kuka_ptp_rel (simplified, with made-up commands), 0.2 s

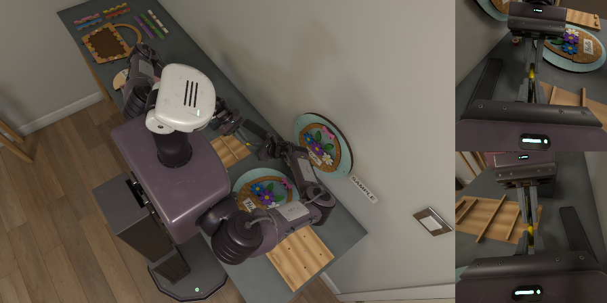R joints 65 12 -107 62 -28 32 -140, 458 126 915, -23 76 -60, 96 29 0, 11. L joints 51 65 -96 96 -14 21 -138, 445 169 918, 24 -76 -61, -95 -30 0, 11. Torso joints 880. Base. Camera -47 -308 2063, 30 36 -88, 81 -58 4

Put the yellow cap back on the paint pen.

R: PTP_REL {A1 0.01, A2 0.00, A3 0.01, A4 0.05, A5 -0.01, A6 -0.06, A7 0.02}
R: GRIP(0.4)
L: PTP_REL {A1 0.17, A2 -0.41, A3 -0.16, A4 0.06, A5 0.12, A6 -0.40, A7 0.24}
L: GRIP(0.4)
